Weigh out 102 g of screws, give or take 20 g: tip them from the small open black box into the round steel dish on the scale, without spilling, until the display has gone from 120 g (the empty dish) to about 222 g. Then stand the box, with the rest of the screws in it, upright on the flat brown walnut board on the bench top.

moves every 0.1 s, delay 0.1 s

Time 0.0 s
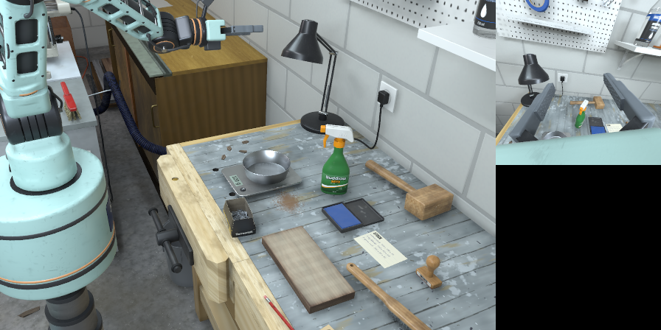C532 R505591555594507533534465412080e400537471

hold
R500502499500501500500
R499505498501503501500
R499513498503507502500
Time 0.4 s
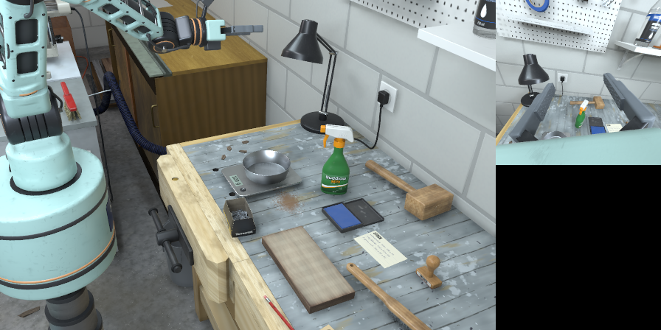C532 R505591555594507533533465412080e400537471

R498522497504511503500
R497532495506515503500
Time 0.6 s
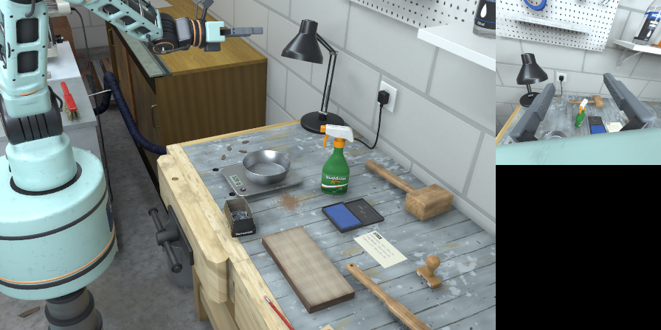C532 R505593555595508530531466411080e400537473

R497539493507518504500
R496542491508520505500
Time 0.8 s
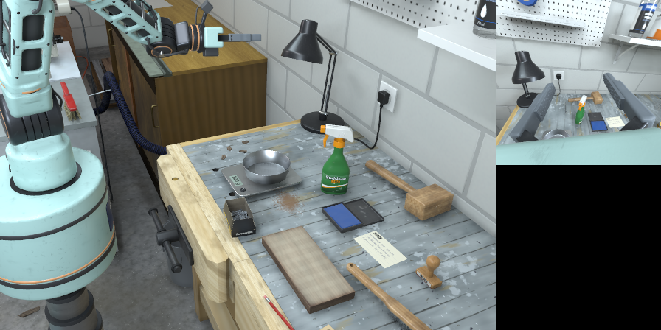C532 R504597554597508524525470408080e404536477

R496545491508521505500
R495546491507522506500
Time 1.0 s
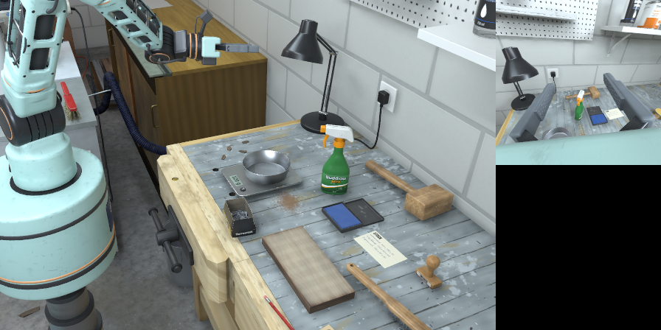C532 R504604553599510513515475404080e411538481

R495547492507522506500
R494547492507522506500e554530526
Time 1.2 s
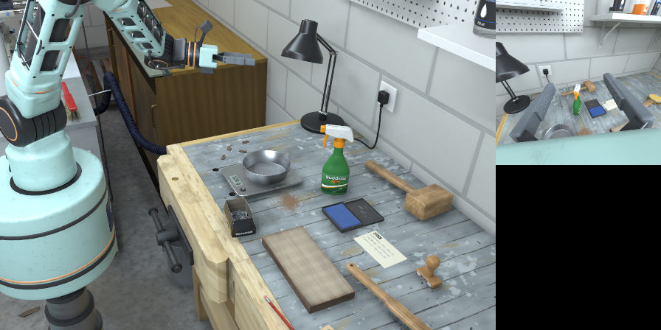C532 R503612551599512502504480402080e419541484

R493547492508522505500e552533527
R493547492508522505500
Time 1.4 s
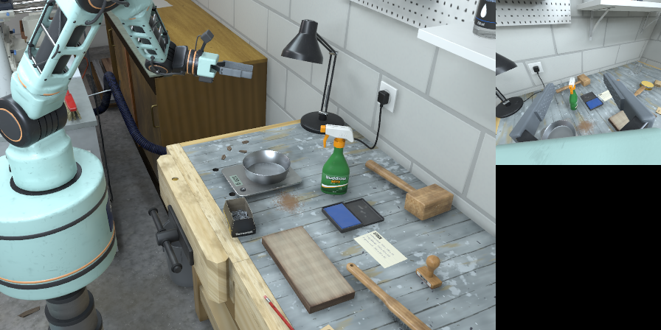C532 R502619550598516490493484402080e429546488

R493547492508521505500
R492547492508521506500
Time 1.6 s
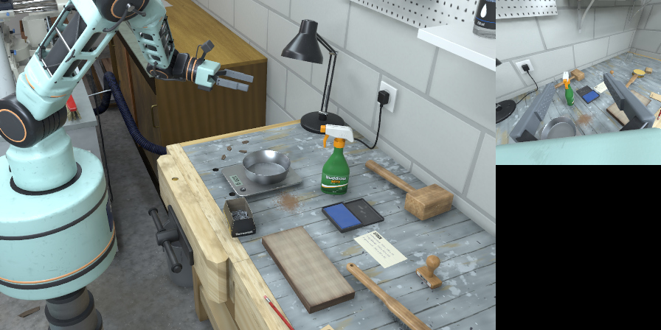C532 R501627549596519479481488403080e437552492

R492547492508521506500
R491546493508522506500e535541522
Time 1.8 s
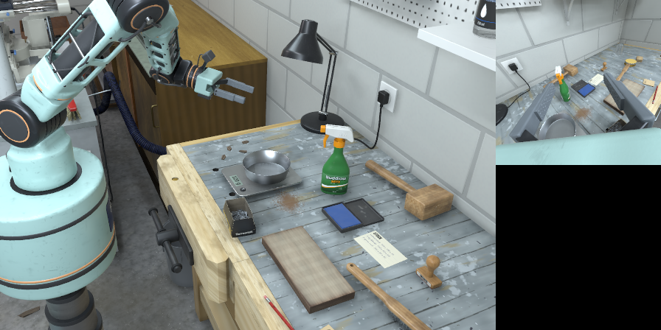C532 R500635547592523469470492405080e444558496

R491547493508522505500e532541521
R491547493508522505500
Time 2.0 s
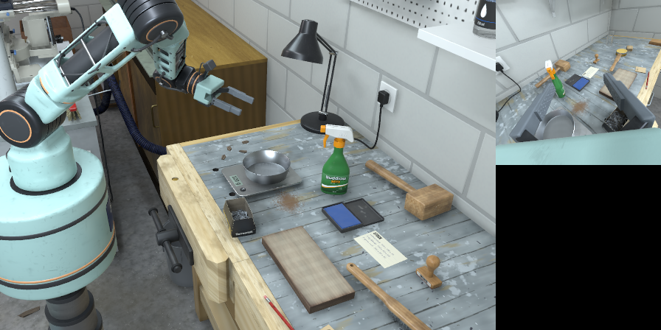C532 R499643546587528459459495409080e451565499

R491547493508521505500
R490547494508521506500
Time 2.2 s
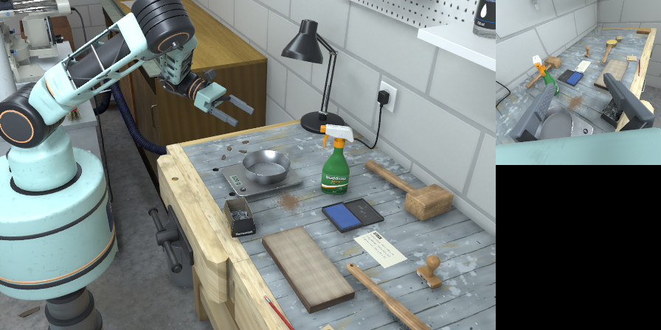C532 R497651545580532450448498415080e456572502

R490547494508521506500e517532518
R489547495508522505500e513526521
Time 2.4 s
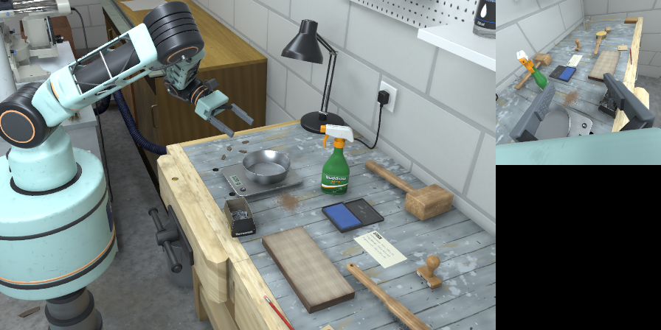C532 R496658544573537442438500422080e460579504

R489546495508522505500
R489547496508522505500e512528514
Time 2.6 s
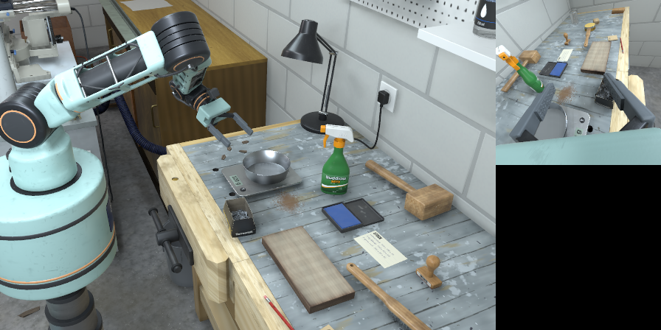C532 R494666543564542436429501430080e463584507

R489547495508521506500e510526513
R490546494508521505500e509526508
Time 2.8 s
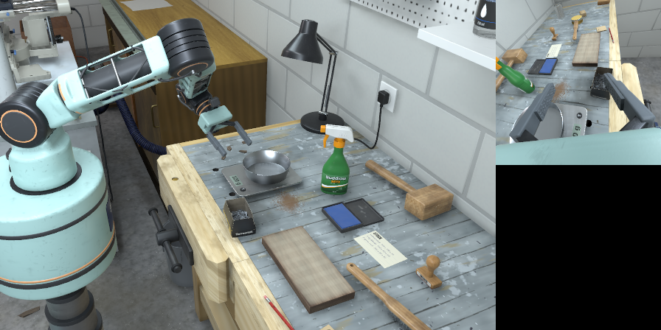C532 R492674542554547430420502440080e465589510

R490546492508521505500e510530500
R493544487508520505500e510531491
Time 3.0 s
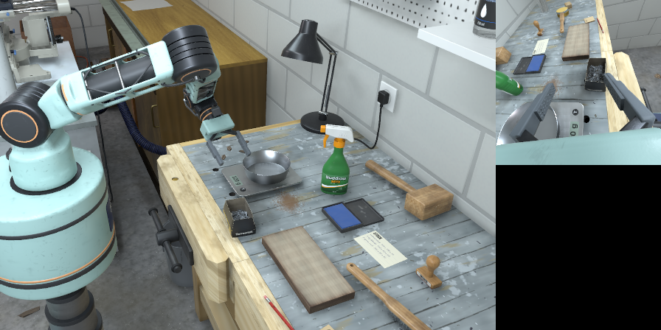C532 R491682542544551426413502450080e466593512

R496540482508518505500e509529483
R498531481506514504500
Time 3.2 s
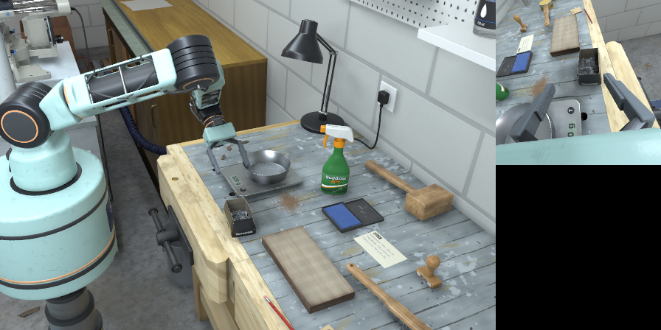C532 R489690540533556424408502461080e468598511

R500522482505511503500
R501513487
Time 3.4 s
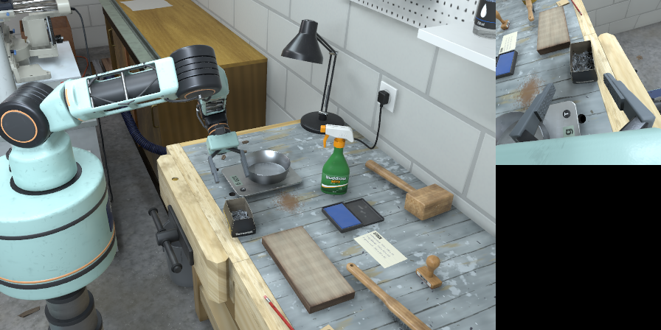C532 R489695537525560424405501470080e469603508

R501506493
hold
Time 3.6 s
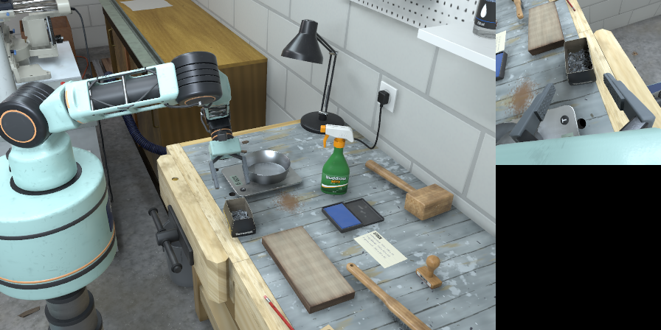C532 R489698534520561424403500474080e470604505

hold
hold
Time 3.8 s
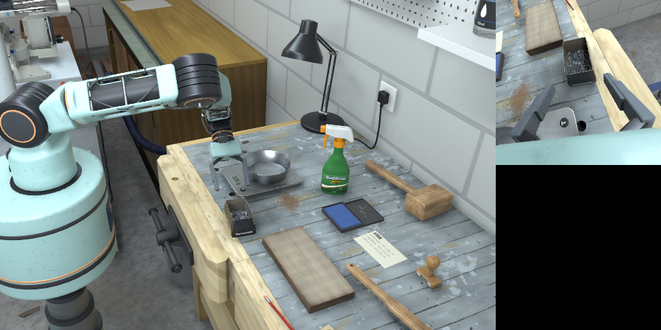C532 R489699533520562424403500475080e470605505

R500501497
R500503494
R502507487499499500500
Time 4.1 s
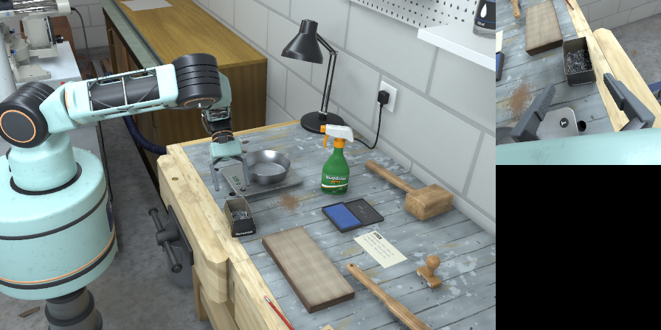C532 R489699533520562424403500475080e470605505

R503511480
R505516473498499499500
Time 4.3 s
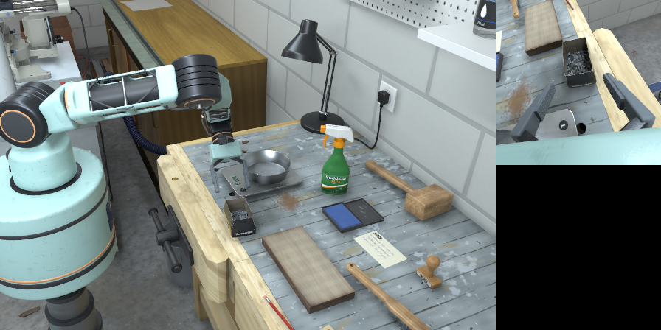C532 R489700532520562424403500475080e470605504

R507520468499499499500
R508523466
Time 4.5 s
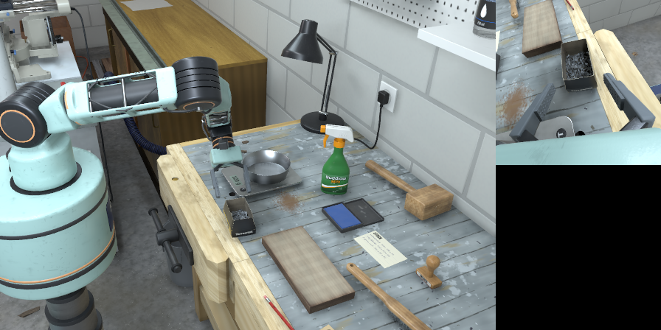C532 R490702528521561423403500474080e470606501

R509524467500499500500
R508522471
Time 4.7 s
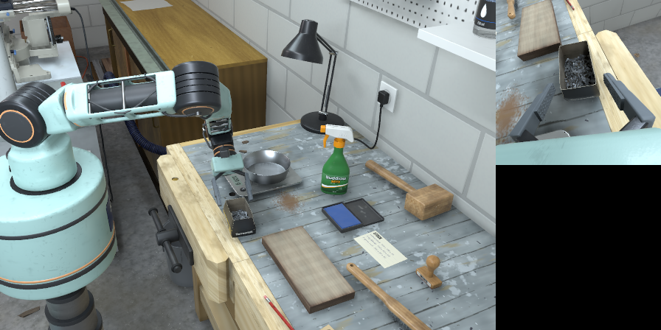C532 R491706522521560423404500473080e470608498

R507519476
R505513483e500505494
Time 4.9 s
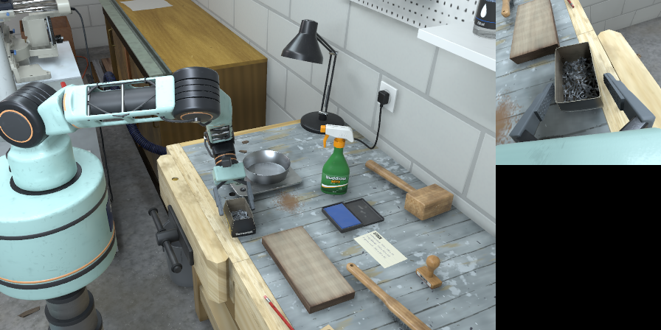C532 R493710517521560423404500473080e470610495

R503508489
hold
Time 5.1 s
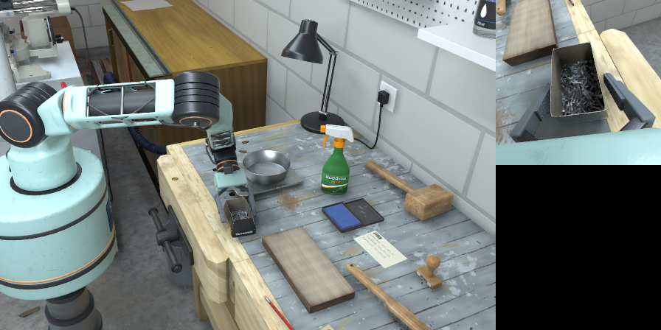C532 R494713514521560423404500473080e470611493

R500501498
hold
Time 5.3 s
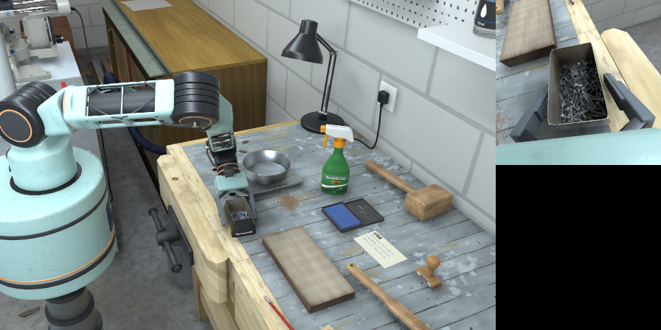C532 R494714513522560423404500473080e470611493

R499500499500500500460
R500499500500500500460
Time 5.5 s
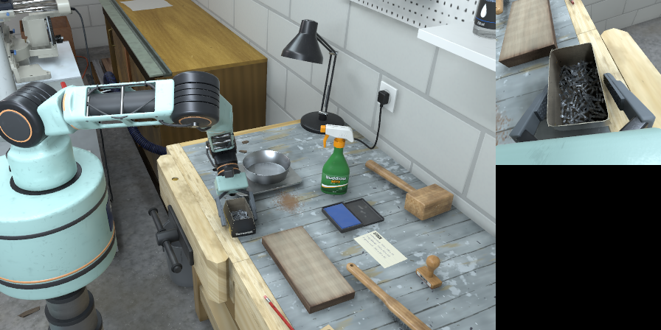C532 R494714512522560423404500473080e470611493

R500499500500500500460
hold
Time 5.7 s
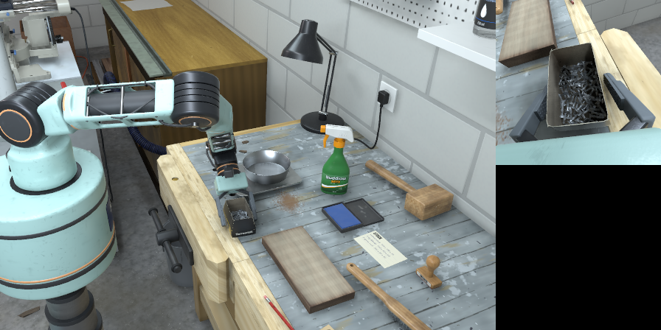C532 R494714512522560423404500473079e470611493

R500499500500500500490
R500499500500500500490
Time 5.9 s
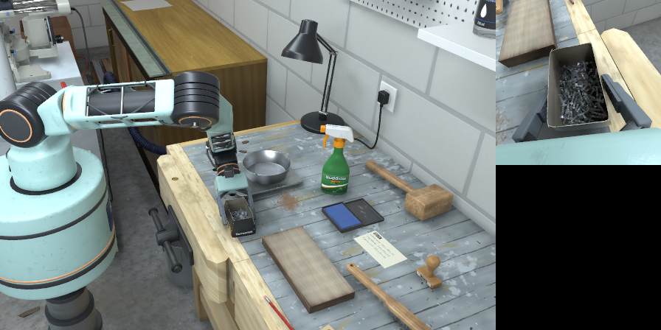C532 R494714512522560423404500473072e470611493

R500499500500500500490
hold
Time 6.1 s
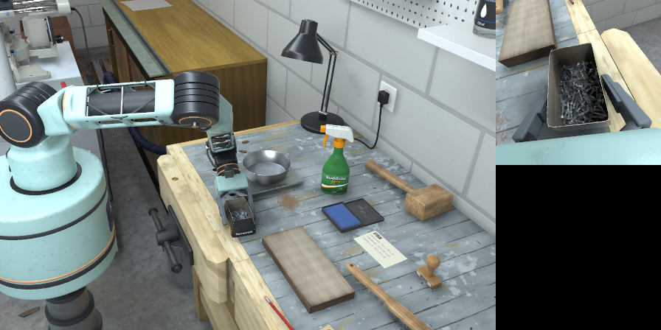C532 R494714512521560423404500473072e470611493

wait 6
R499498500
hold
hold
R499493500
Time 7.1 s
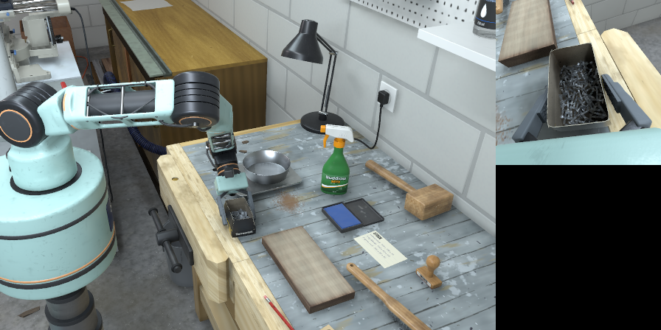C532 R494714512522560423404500473071e470611493

R500486500501500500500
R500473500
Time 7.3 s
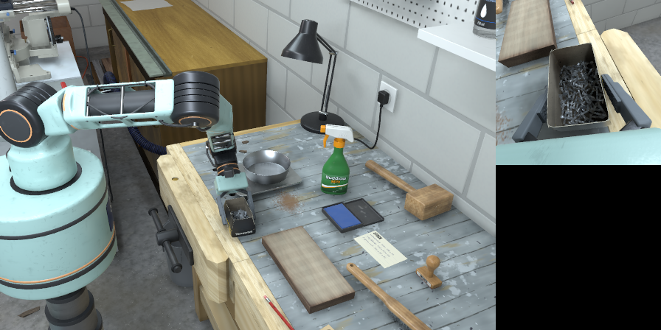C532 R494713512521561424404500473071e470611492

R500462502502500500500
R501454509504500501500
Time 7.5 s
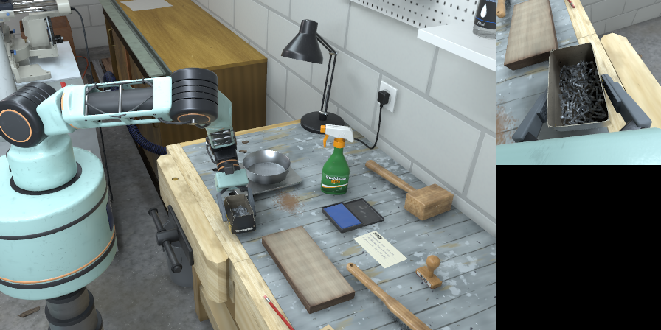C532 R494709512521562424404500473071e469608491

R503453517506500502500
R506460532508500502500
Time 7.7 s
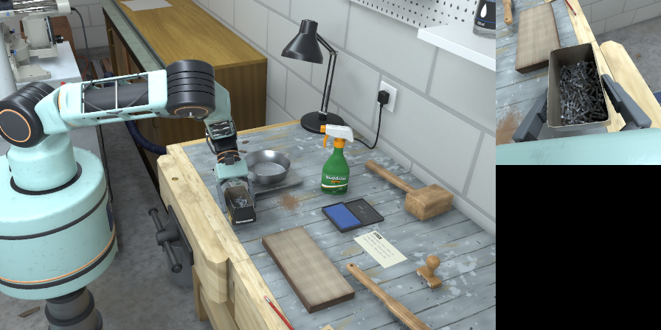C532 R494702514521564426404500473071e468603489

R509471546510500503500e498486514
R513482560511500503500e502496522
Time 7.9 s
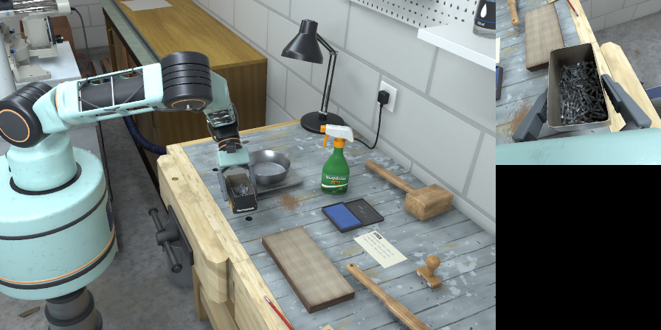C532 R495695519520568429404500473071e466598488

R515489568512499504500e505504529
R514491572513499504500e506509532
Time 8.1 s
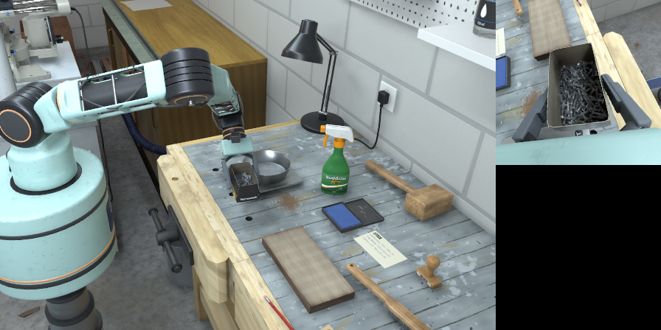C532 R498693529518573434404500473072e466597492

R515492574514499504500e506511533
R515493574514500503500e506514536
